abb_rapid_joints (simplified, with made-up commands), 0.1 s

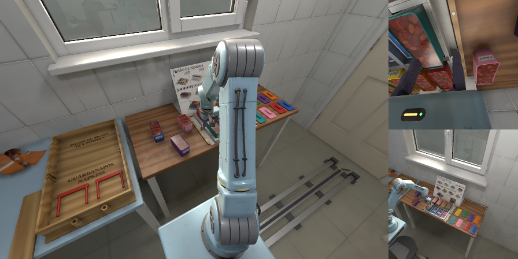R joints 26 31 6 110 -16 47 -29, 499 -174 96, -1 1 -100, 1 100 1, 60. Torso joints 472. Base. Camera 11 147 661, 61 -32 -72, -46 -89 0
MoveAbsJ [25.9,30.5,5.6,110.1,-16.0,46.5,-29.4], v10, fine, tool0;
g_MoveTo 60.1;
Set_torso [472.1];
Set_base [0.0,0.0,0.0];

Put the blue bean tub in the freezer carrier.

MoveAbsJ [19.6,29.9,5.5,109.6,-16.1,47.8,-23.3], v300, fine, tool0;
g_MoveTo 64.1;
Set_base [0.0,-0.1,0.0];
